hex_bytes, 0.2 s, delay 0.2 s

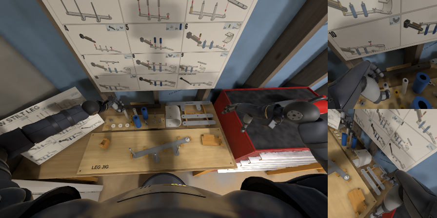R 344 471 276, -9 100 -1, -46 -3 89, 96, tips 15 -12 123, 21 106 124, 4 106 125, -13 107 122, -28 104 102. L -277 580 440, 41 90 12, 22 3 -97, 26, tips 15 -18 124, 15 -75 125, 6 -43 74, -10 -40 66, -21 -39 60. Base. Camera 720, 0 80 59, 100 0 0

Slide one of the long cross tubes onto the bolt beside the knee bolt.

8008008008008008000008008008008008008008008008008008008008008008007BA80589E800800800C2C7FF7CA7FA7F98327FA800800800800800800800800800800800800
